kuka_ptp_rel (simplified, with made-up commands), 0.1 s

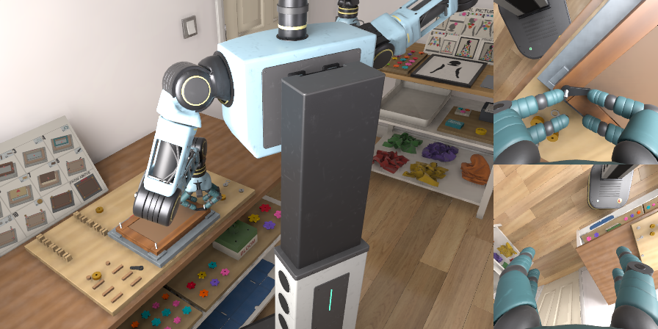R joints 20 115 -12 126 -66 83 118, 341 -370 424, 0 0 -100, 0 100 0, 112, tips 19 -66 131, 19 66 131, -19 66 131, -19 -66 131. L joints -10 27 -30 112 17 -88 -70, 300 178 49, 0 1 -100, 28 96 1, 26, tips 19 21 109, 19 -21 109, -19 -16 107, -19 16 107. Torso joints 829. Base. Camera -734 470 904, 76 -34 -55, -43 -90 -4

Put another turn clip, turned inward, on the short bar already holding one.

L: GRIP(30.4)
L: SET_thumb({thumb_x 0.0, thumb_y 2.5, thumb_z 0.0})
L: SET_index({index_x 0.0, index_y -2.6, index_z 0.1})
L: SET_middle({middle_x 0.0, middle_y -2.3, middle_z 0.1})
L: SET_ring({ring_x 0.0, ring_y 2.3, ring_z 0.0})
